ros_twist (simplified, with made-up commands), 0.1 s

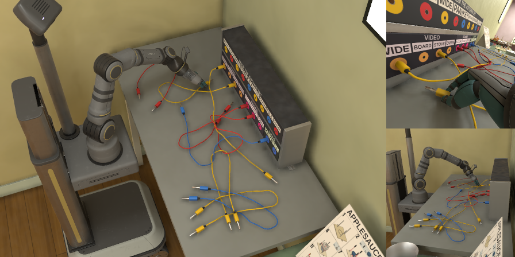R 546 110 23, 53 14 -84, 27 -96 0, 2, tips 12 30 104, 14 51 105, 6 37 54. Base. Camera 3 -1335 1580, 20 61 -77, 94 -34 -2

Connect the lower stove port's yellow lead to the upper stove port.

twist: {linear: {x: 0.067, y: 0.079, z: 0.192}, angular: {x: 0.53, y: 0.14, z: -0.22}}
gripper: {position: 0.001}
thumb: {thumb_x: 0.000, thumb_y: 0.000, thumb_z: 0.000}
index: {index_x: 0.000, index_y: 0.000, index_z: 0.000}
middle: {middle_x: 0.000, middle_y: 0.000, middle_z: 0.000}
cmd_vel: {linear: {x: 0.000, y: 0.000}, angular: {z: 0.00}}
